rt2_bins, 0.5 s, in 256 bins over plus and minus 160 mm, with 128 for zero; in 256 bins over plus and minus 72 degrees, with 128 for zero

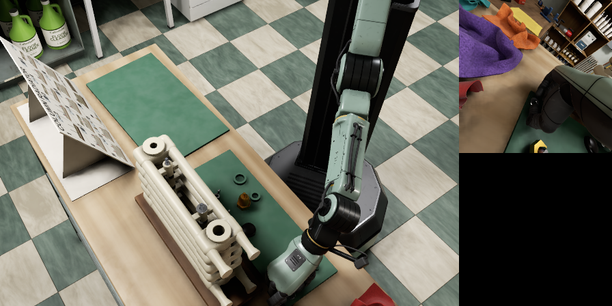R 768 41 6, 0 0 -100, 84 -55 0, 12, tips 22 34 129, 23 78 130, 8 52 89, -14 48 80. Base. Camera 1227 77 1126, -56 -23 -79, -38 93 0

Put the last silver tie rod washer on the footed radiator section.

0 128 128 128 128 128 128 243 128 131 128 129 123 127 128 128 128 128 128 128 128 128 128
